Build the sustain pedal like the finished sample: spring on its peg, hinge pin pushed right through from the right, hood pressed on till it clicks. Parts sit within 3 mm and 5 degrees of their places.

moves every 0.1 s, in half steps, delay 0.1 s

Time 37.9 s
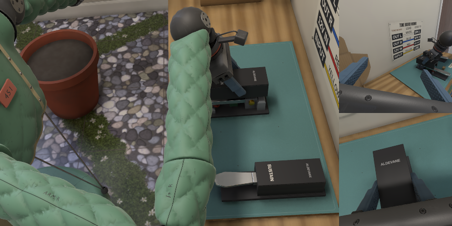C550 R523705439552586501501500400060e478675316 L487652542576507436437529428110e377745618

R499530494
R498532500500500500500
R498534498
R498530498
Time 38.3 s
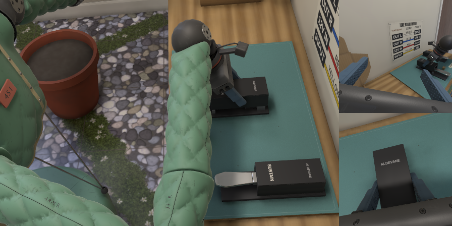C550 R523712438551586501501500400060e477678314 L487652542576507436437529428110e376745618

R498518496
hold
hold
hold
R500506498
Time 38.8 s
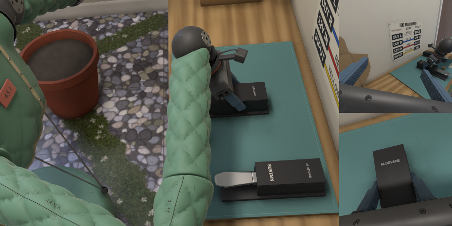C550 R523715438552585501501500400060e476681313 L487652542576507436437529428110e376745618

R500514498
R500520498
R500528498e500514500
R500536498e500516500
R500540496
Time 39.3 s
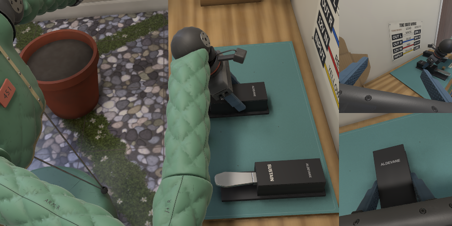C550 R523715438553585501501500400060e476681313 L487652542576507436437529428110e376744618

hold
hold
R500532498
R500522498
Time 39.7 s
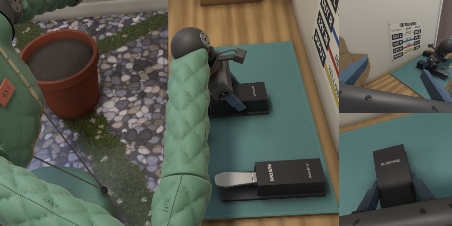C550 R523715438553585501501500400060e476681313 L487652542576507436437529428110e376745618

R500512498
R500504496
R500494496
R500486496
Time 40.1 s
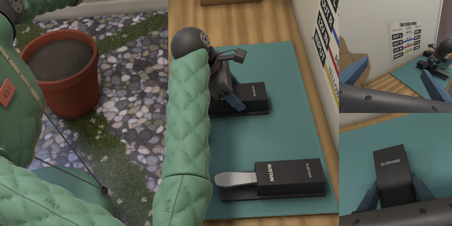C550 R523715438553585501501500400060e476681313 L487653542576507436437529428110e376745618

R500484498
hold
hold
hold
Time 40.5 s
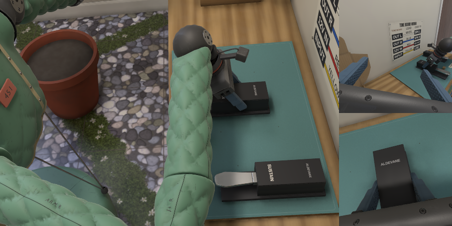C550 R524714438552586501501500400060e477680313 L487652542576507436437529428110e376744618

hold
hold
R496498498
R496502498
